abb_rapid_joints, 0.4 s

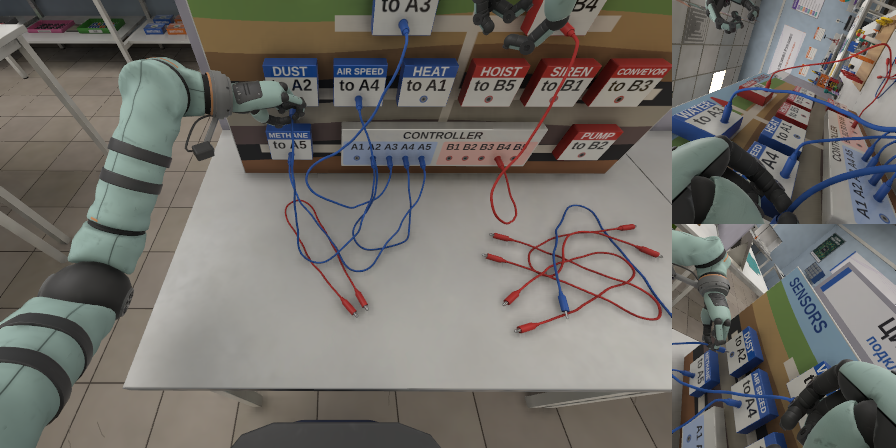R joints -9 146 31 99 -25 36 135, 537 -177 369, 25 12 -96, 63 73 26, 7, tips 15 26 90, 15 54 91, 5 36 62. L joints 59 27 -7 86 101 -80 -31, 633 72 207, 42 -44 -79, -9 85 -52, 0, tips 13 -33 90, 16 -46 92, 6 -38 52. Torso joints 179. Base. Head 0 41. Camera 185 0 506, 60 0 -80, 0 -100 0
T_ROB_R: MoveAbsJ [-9.2,146.4,30.7,99.0,-25.2,35.6,134.5], vmax, fine, tool0;
T_ROB_R: g_MoveTo 6.8;
T_ROB_R: Set_thumb [14.7,25.6,90.4];
T_ROB_R: Set_index [14.8,53.7,91.3];
T_ROB_R: Set_middle [5.0,36.3,62.3];
T_ROB_L: MoveAbsJ [58.7,27.1,-6.6,86.4,101.4,-79.7,-31.3], vmax, fine, tool0;
T_ROB_L: g_MoveTo 0.0;
T_ROB_L: Set_thumb [13.3,-32.9,90.5];
T_ROB_L: Set_index [15.5,-46.0,91.9];
T_ROB_L: Set_middle [5.7,-38.1,52.2];
Set_torso [178.8];
Set_base [0.0,0.0,0.0];
Set_head [-0.1,41.3];

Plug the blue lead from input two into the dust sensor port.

T_ROB_R: MoveAbsJ [-9.1,146.4,30.7,99.1,-25.2,35.6,134.6], vmax, fine, tool0;
T_ROB_R: g_MoveTo 6.6;
T_ROB_R: Set_thumb [14.9,25.8,90.5];
T_ROB_R: Set_index [14.8,53.8,91.3];
T_ROB_R: Set_middle [5.1,36.8,62.3];
T_ROB_L: MoveAbsJ [59.7,26.6,-6.4,83.4,101.9,-79.6,-33.5], vmax, fine, tool0;
T_ROB_L: Set_thumb [15.3,-38.3,88.0];
T_ROB_L: Set_index [16.6,-40.7,89.4];
T_ROB_L: Set_middle [5.7,-37.3,52.9];
Set_base [-0.1,-0.1,0.0];
Set_head [0.1,41.3];
